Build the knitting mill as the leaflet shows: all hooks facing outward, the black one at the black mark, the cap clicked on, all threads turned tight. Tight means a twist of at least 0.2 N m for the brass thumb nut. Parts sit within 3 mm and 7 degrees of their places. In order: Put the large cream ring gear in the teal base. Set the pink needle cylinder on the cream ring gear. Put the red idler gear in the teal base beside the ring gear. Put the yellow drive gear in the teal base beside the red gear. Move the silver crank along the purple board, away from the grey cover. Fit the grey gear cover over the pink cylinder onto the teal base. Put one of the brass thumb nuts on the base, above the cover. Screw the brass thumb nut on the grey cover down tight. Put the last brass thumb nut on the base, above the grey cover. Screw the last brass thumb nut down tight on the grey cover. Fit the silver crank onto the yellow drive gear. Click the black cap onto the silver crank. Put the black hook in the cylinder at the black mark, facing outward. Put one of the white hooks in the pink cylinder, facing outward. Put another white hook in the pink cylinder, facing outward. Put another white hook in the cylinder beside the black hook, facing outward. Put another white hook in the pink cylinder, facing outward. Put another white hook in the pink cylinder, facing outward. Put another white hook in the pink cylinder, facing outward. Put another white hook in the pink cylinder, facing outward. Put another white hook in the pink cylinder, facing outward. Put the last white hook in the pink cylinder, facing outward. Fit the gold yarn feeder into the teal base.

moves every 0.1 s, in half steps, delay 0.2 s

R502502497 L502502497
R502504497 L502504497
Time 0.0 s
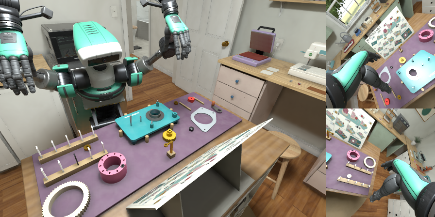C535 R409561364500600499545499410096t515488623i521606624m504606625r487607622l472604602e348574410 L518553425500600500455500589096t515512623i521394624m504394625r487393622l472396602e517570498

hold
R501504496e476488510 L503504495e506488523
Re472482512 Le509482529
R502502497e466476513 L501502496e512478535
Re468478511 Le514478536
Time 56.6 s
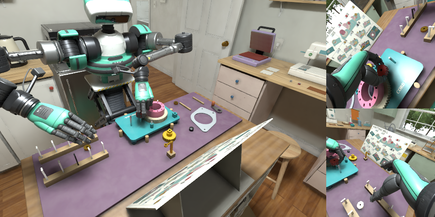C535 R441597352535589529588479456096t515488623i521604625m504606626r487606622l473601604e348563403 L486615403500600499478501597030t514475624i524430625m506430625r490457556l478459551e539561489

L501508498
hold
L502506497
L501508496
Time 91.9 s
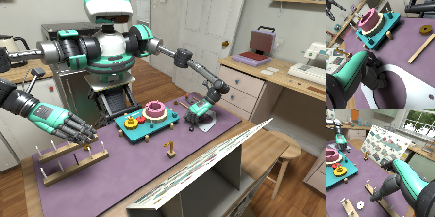C535 R441597352535589529588479456096t515488623i521604625m504606626r487606622l473601604e348563403 L551638419500600500594500535013t517473606i517433608m506457575r490460566l478461560e540584492

Ll501500497
Lt501497499i501503499m500500497r500500497
Lt501497499i501503499m500500497r500500497l500500497
Li500503500m500500497
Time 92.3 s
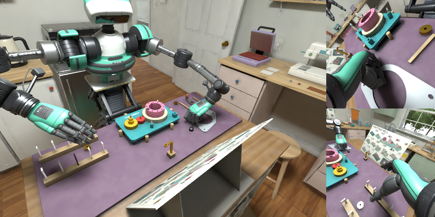C535 R441597352535589529588479456096t515488623i521604625m504606626r487606622l473601604e348563403 L551638419500600500594500535005t517468605i518437606m506457572r490460564l479461558e540584492

Lt500498500r500499498l500499498
Lt500497499m500500498
Lt501496499i501504499r500499499l500499499
L510506490500498500500m500499498r500499498l500499499
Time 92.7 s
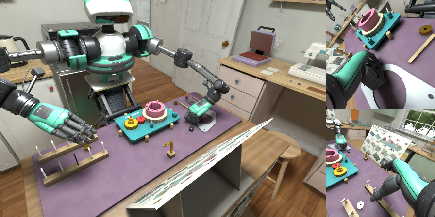C535 R441597352535589529588479456096t515488623i521604625m504606626r487606622l473601604e348563403 L551638419500600500594500535004t517467605i518438607m506457569r490460561l479460555e540584492

L512506489500494500500t501495498i501505498m500499498
L516506487500488500500t500494498i501506498l500500498
L521506483500480500500i501507497m500500498r500499498l500500498
L525506481500474500500t500493497m500500498
L529508479500466500500i501508496l500499499e527490550
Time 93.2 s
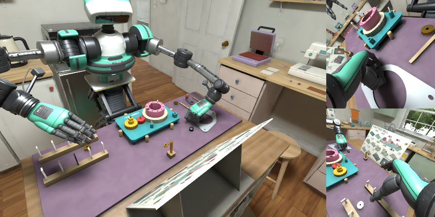C535 R441597352535589529588479456096t515488623i521604625m504606626r487606622l473601604e348563403 L552638419500600500592500538005t518467606i518438607m506456566r490459559l478459554e541584493

L533508477500460500500m500499498r499499498e529490554
L536508476500456500500
L536508476500454500500
L537508477500450500500
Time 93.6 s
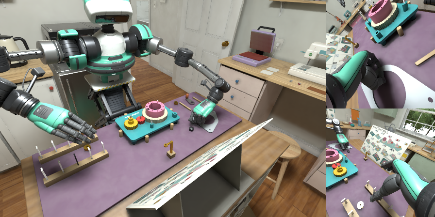C535 R441597352536589529588479456096t515488623i521604625m504606626r487606622l473601604e348562403 L556638416500600500582500558005t517467606i518438607m506455564r490458557l478459552e542583495

L536508479499450502500
L537508482500450500500
L537506482500450500500
L537506484500450500500e525478559
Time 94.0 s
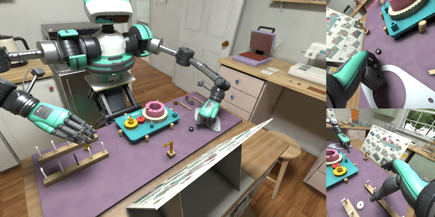C535 R441597352535589529588479456096t515488623i521604625m504606626r487606622l473601604e348563403 L561638413500600500558500581005t517467606i518438607m506455563r489457556l478458552e544584500

L536506486500450500500e523478559
L535508488500450500500e522478554
L534508489501452498500
L533506491501454498500
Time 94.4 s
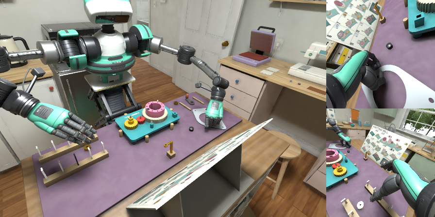C535 R441597352535589529588479456096t515488623i521604625m504606626r487606622l473601604e348563403 L567638411499600500527500596005t517467606i518439607m506455563r489457556l478458552e546582505

L532506493500454500500
L531506494500454500500
L528506498501456498500
L527506499501456498500
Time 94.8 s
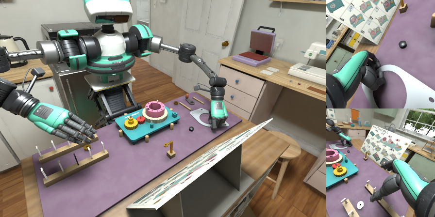C535 R441597352535589529588479456096t515488623i521604625m504606626r487606622l473601604e348563403 L573638410499600500495500600005t517467606i518439607m506455563r489457556l478458552e548580508

L526506501501456498500
L523506501500456500500
L522506503500458500500
L520506506500458500500
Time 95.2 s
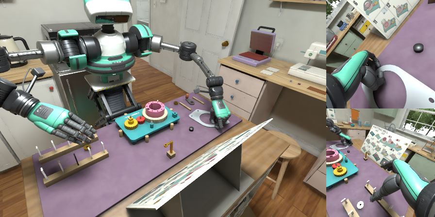C535 R441597352535589529588479456096t515488623i521604625m504606626r487606622l473601604e348563403 L577638411500600500465500594005t517467606i518439607m506455563r489457556l478458552e549578509

L517506507501460498500e509476526
L514506507503464499500
L511506505502470501500
L508506503502476501500
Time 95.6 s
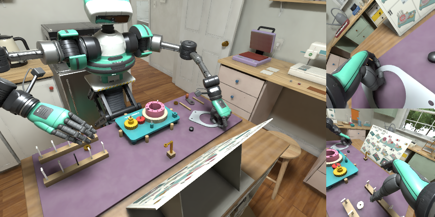C535 R441597352535589529588479456096t515488623i521604625m504606626r487606622l473601604e348563403 L580638413500600500440500580005t517467606i518439607m506455563r489457556l478458552e549576510

L506506502500482500500
L506506499500490500500
L506506499502494501500
L505506496502498501500
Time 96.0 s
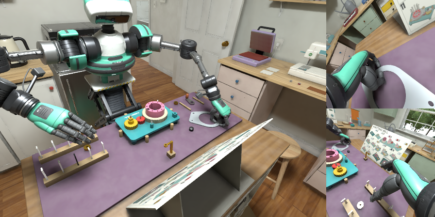C535 R441597352535589529588479456096t515488623i521604625m504606626r487606622l473601604e348563403 L581638414500600500427500568005t517467606i518439607m506455563r489457556l478458552e549575509

hold
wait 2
Ri499502499m500493500r500498500
Ri497502499m500470495r500480500l500497502
Ri496502499m501446475r501448487l503465504
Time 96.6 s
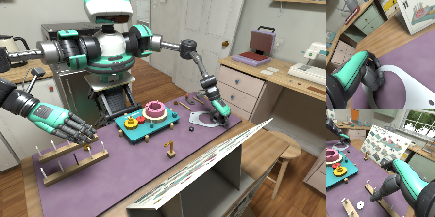C535 R441597352535589529588479456096t515488623i521604625m504606626r487606622l473601604e348563403 L581638414500600500425500567005t517467606i518439607m506455563r489457556l478458552e549575509

Ri496503499m502448458r503438457l506441484
Ri497502499m502468456r503457447l506446460
Rr502484459l502473453
Rl501495470
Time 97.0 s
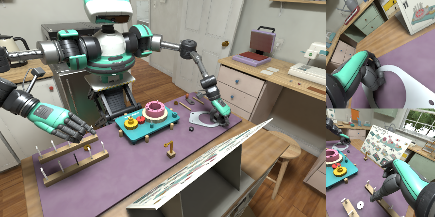C535 R441597352535589529588479456076t515488623i517605624m505554603r488556608l476567608e348563403 L581638414500600500425500567005t517467606i518439607m506455563r489457556l478458552e549575509

Rm500500496r500500495l501500491
Rt500502501i500498501r500500498l501500497 Lt501494498i501505498l500500499
Rt500507501i500492501 Lt500498499i500502499l500500499
Rt501511501i500489501 Lt500501500i500499500l500500501
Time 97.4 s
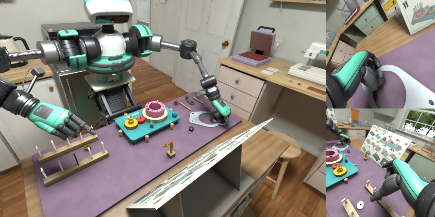C535 R441597352535589529588479456071t515488623i515605624m506543576r490540567l478539561e348563403 L581638414500600500425500567005t517467606i518439607m506455563r489457556l478458552e549575509

Rt500513501i500488501l500500499 Lt500502500l500500501
Ri500493499 Lt500503501i500498500
Ri500492491 Lt500503501i500497500
Rt500501497i500490485 Lt500506500i499494500m500501502r500501502l501500501
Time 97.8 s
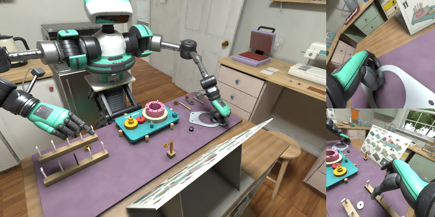C535 R441597352535589529588479456055t515498625i515593626m506544574r490540566l479539560e348563403 L581638414500600500425500567006t517468606i518438607m506455563r489457556l477458552e549575509

Rt500505493i500490483 Lt499510499i498489500m500501505l500500503
Rt501509486i500497492 Lt498512502i498487501m500500506r500502506l501502505
Rt501511488i500500501 Lt499510501i499490500m500500506r500501504l501501503
Rt500506499i501495498m500500498r500500498l500500499 Lm500500506l502502504
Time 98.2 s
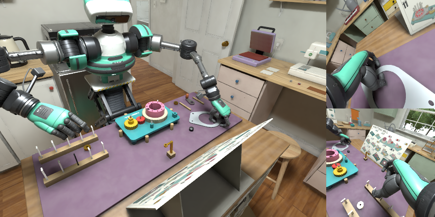C535 R441597352535589529588479456042t515505623i515580612m506544574r490540566l479539560e348563403 L581638414500600500425500567015t517474606i517432607m506456565r490458558l478458553e549575509

Rt499500498i500498497m501500500r500501500l501500500 Lt500503500m500501505r500500502l501501503
Rt499500498i499500500m501500500 Li500499500
Rt500507493i501496498m500500499r500500499l500500499 Lr500500502l500500502
R503504495t500501495i500501499m499500500r500500501l500501500 Lr500500502
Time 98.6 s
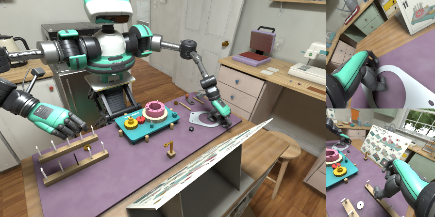C535 R441597352535589529588479456031t516514615i516576608m506544573r490540565l479539559e348563403 L581638414500600500425500567030t515484607i516422607m506456573r490459562l479461558e549575509

R512504501501502503500l500501500 L504496498t501501500r500500502
R523506509t500497498m500500501r500500501l500500501 L504488498500502500500
R541506518498506503500 L511478502499510502500r500501501
R555510526497508505500 L519476511499522502500
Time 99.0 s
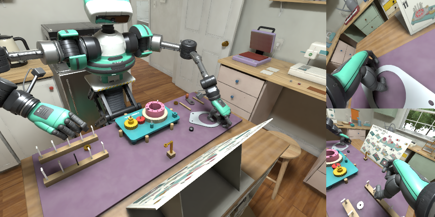C535 R442597352535589529587480456029t515517608i516577607m506544574r490540566l479540559e348563403 L581638414500600500425500567030t515484607i516422607m506456574r490459565l478461559e549575509

R573512538495510507500 L529478525497536505500
R585516549495512507500 L533484533495546507500
R595518556497514508500 L540490537495552507500
R600518556496516509500 L543492537495556507500
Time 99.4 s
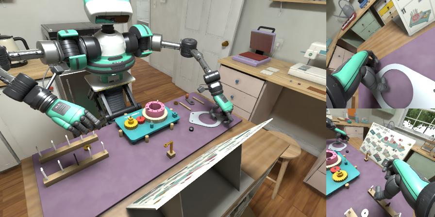C535 R452599357533591525586482452031t516515607i516578607m506544574r490540566l478539560e350561402 L583633417498600499435500576031t516485607i516422607m506456574r490460566l478461560e550574514

R601518557496516509500 L541494535494554508500
R603518558496516509500 L539494532495548507500
R603518558496514509500 L533504523497538505500e502498526
R601520557498516511500e575460486 L525516513498528503500
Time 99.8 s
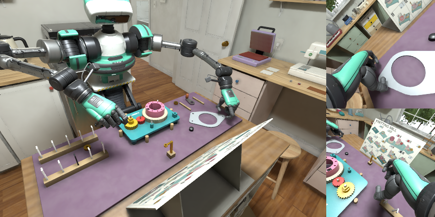C535 R471602369530594519581486444031t516515607i516578607m506544574r490540566l478539560e360555397 L590630425493600497467500594031t516485607i516422607m506456574r490460566l478461560e551576520

R601520557498516511500 L517522504
R602520556498516511500 L510520500
R601520557498516511500 L508514496
R601518557498516511500e611466515
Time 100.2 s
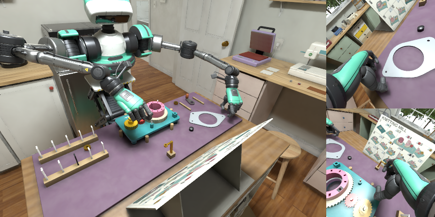C535 R491605381525596514576490436031t516515607i516578607m506544574r490540566l478539560e380548393 L593631430490599497486502599031t516485607i516422607m506456574r490460566l478461560e551578518

R603518558498516511500e614470525
R603520558498516511500e613476534
R600532556498516511500e614488542
R596542554498516511500e610498549
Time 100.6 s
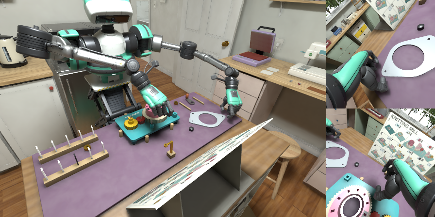C535 R511608393519598510569494428031t516515607i516578607m506544574r490540566l478539560e405544395 L593633430490599497486502599031t516485607i516422607m506456574r490460566l478461560e550579518

R591556551499514509500e605512552
R588564548497512508500
R580568543497512508500
R572562540498510506500e569548547
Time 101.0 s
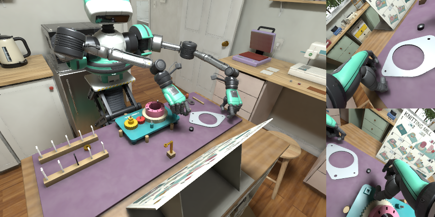C535 R530615404513599507562498421031t516515607i516578607m506544574r490540566l478539560e430547404 L593633430490599497486502599031t516485607i516422607m506456574r490460566l478461560e550579518

R556554528499508504500e548554533
R539550517501506503500e525544520
R523538506e510526507
R510528500e499512494
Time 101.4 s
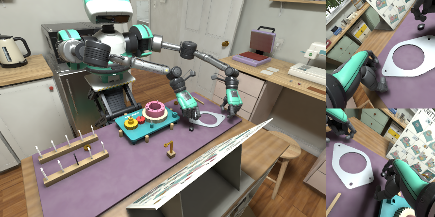C535 R543627413508600505556500417031t516515607i516578607m506544574r490540566l478539560e446560414 L594633430490599497486502599031t516485607i516422607m506456574r490460566l478461560e550579518

R505516496
R505510496500500500500
hold
hold
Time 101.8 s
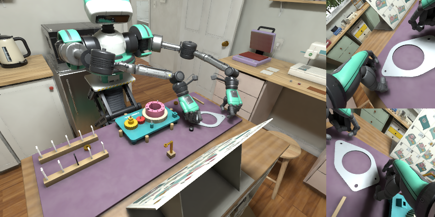C535 R546633414508600505555500416031t516515607i516578607m506544574r490540566l478539560e448567416 L593633430490599497486501599031t516485607i516422607m506456574r490460566l478461560e550579518

R504504498
hold
hold
hold
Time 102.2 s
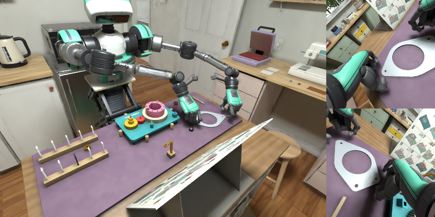C535 R546633414508600505555500416031t516515607i516578607m506544574r490540566l478539560e448567416 L593633430490599497486502599031t516485607i516422607m506456574r490460566l478461560e550579518

hold
hold
hold
R506504499
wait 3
R507510497 L507510497
R507518497e494500491 L508518498
R507524497e492506490 L508528498
R507526497500498500500e491506489 L509532497
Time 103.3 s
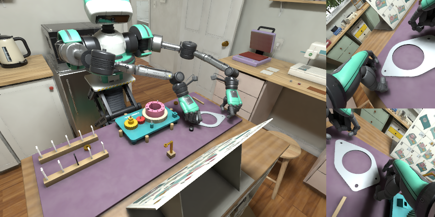C535 R546634414508600505555500416031t516515607i516578607m506544574r490540566l478539560e448567416 L593633430490599497486501599031t516485607i516422607m506456574r490460566l478461560e550579518

R507524497e491504489 L508528496
R507518497e491502489 L508520496
R508510498e494502491 L503512495
R512508501e495498494 L500512493
